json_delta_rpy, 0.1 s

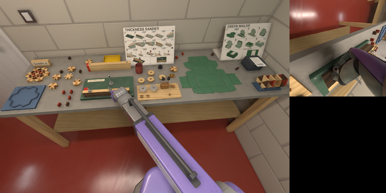R 518 535 44, 84 0 -54, -35 76 -55, 0, tips 14 31 122, 16 60 122, 7 33 81, -8 30 73, -17 31 65. Base. Camera 26 197 780, 57 20 -80, 33 -94 0

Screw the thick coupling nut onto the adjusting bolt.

{"arm": {"position": {"x": 0.8, "y": -0.2, "z": 0.3}, "rotation": {"roll": 7.3, "pitch": 3.2, "yaw": 0.1}, "thumb": {"thumb_x": 0.0, "thumb_y": -2.3, "thumb_z": 1.0}, "index": {"index_x": 0.3, "index_y": 1.4, "index_z": 0.4}, "ring": {"ring_x": 0.1, "ring_y": -0.5, "ring_z": -2.1}}}
